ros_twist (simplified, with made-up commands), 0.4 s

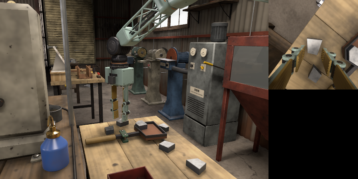R 946 483 57, 0 -1 -100, -87 -50 1, 51. Base. Camera 52 735 413, 91 -34 -23, -34 -94 1

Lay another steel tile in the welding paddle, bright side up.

twist: {linear: {x: -0.001, y: 0.000, z: -0.037}, angular: {x: 0.00, y: 0.00, z: 0.00}}
gripper: {position: 0.051}
cmd_vel: {linear: {x: 0.000, y: 0.000}, angular: {z: 0.000}}
